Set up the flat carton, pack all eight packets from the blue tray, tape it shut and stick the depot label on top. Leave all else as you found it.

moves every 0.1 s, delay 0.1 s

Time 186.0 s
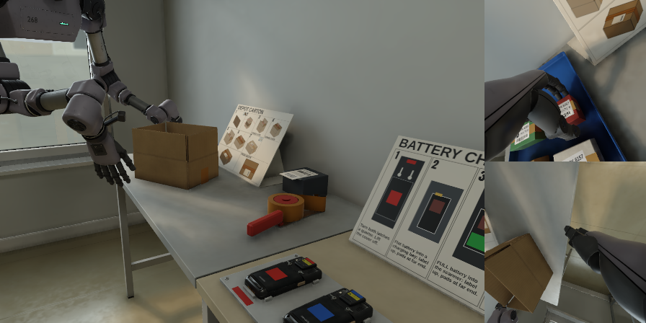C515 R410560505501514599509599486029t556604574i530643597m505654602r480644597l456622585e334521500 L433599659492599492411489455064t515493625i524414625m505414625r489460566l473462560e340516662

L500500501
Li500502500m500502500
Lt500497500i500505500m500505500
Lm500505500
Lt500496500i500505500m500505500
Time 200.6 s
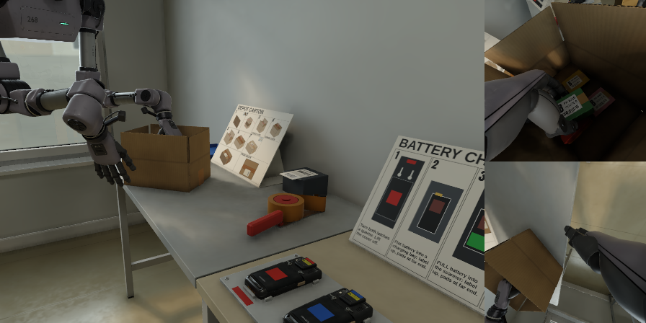C515 R410560505501514599509599486029t556604574i530643597m505654602r480644597l456622585e334521500 L423585583471595495418478553041t515484624i523428625m505428624r488458556l472460551e339527617

hold
hold
Lt501480496i499509498m500505498
Lt501482497i499508498
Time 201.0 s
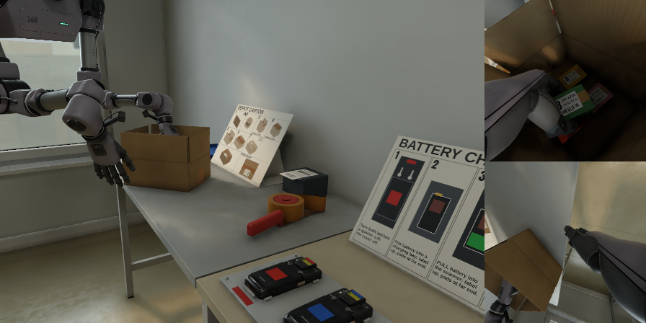C515 R410560505501514599509599486029t556604574i530643597m505654602r480644597l456622585e334521500 L421588584467594496419474552038t516484624i523429625m505433624r488457556l472460551e340527617

Lt500492499i500504499m500502499
Lt500500501i500499500m500499500
L498505501t500501500
Li500499500m500498500
Lt500500499i500499500
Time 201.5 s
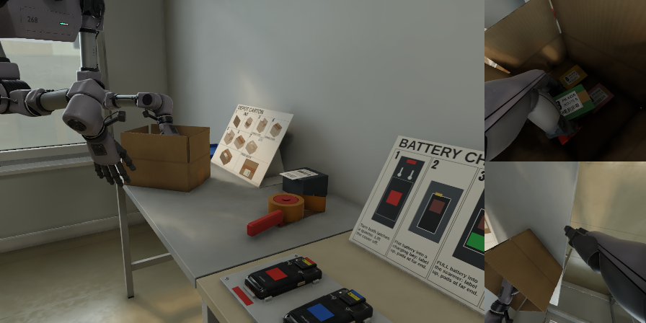C515 R410560505501514599509599486029t556604574i530643597m505654602r480644597l456622585e334521500 L422588583467594496419474552041t516486624i523428625m505433624r488457556l472460551e340527617

Lt500501500i500497500m500497500
Lt499505500i501493500m500493500r500501501l500501501
Lt499508501i501490500m500486501r500501505l500501504
Lt498511500i501489500m500485501r500501505
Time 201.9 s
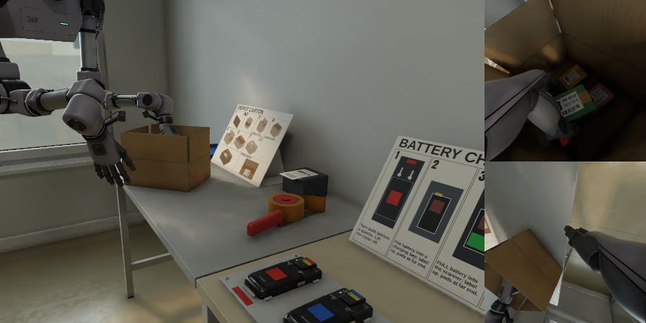C515 R410560505501514599509599486029t556604574i530643597m505654602r480644597l456622585e334521500 L422588583467594496419474552049t516489624i523423625m505427624r488458557l472461552e340527617

Lt498509500r500501505l500501505
Lt498506500r500501505l500501504
L499500501r500501505l500501504
L501485501499500495500t500498500
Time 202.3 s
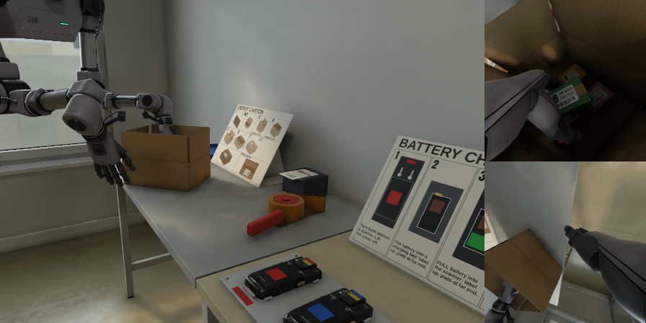C515 R410560505501514599509599486029t556604574i530643597m505654602r480644597l456622585e334521500 L421589583467594496419474553070t514500624i524414625m505414625r489459563l473462558e340527617

L503463501500500489500t501495500
L504448501499499485500t501494500
L503444501498498484500t500495500
L503445503496497484500
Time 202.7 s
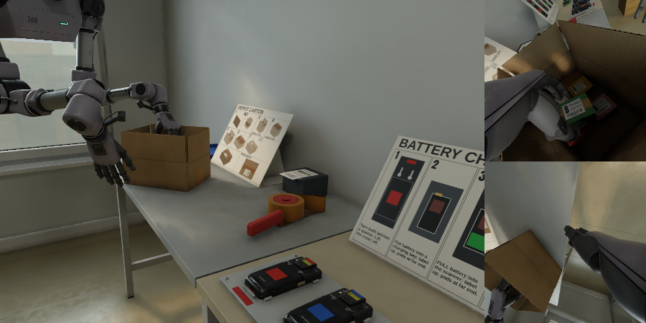C515 R410560505501514599509599486029t556604574i530643597m505654602r480644597l456622585e334521500 L423574584482598495416487552066t515495624i524414625m505414625r489460566l473462559e334526616

L502444506495497483500
L499452517497497486500
L494466532501496490500
L491479545505495493500
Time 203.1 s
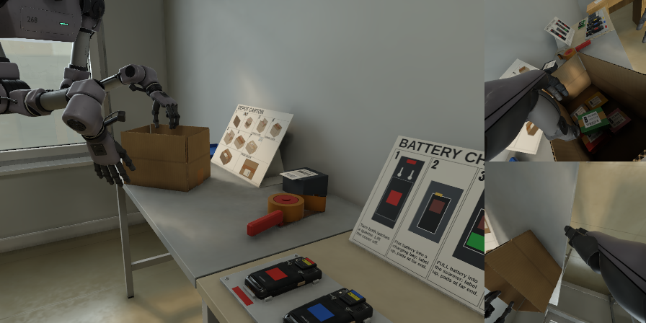C515 R410560504501514599509599486029t556604574i530643597m505654602r480644597l456622585e334521500 L424553588504600491413508548064t515493624i524414625m505414625r489460566l473462559e325525616

L489491551509495497500
L489499553511495500500
L491503552512495502500
L491503553513496502500
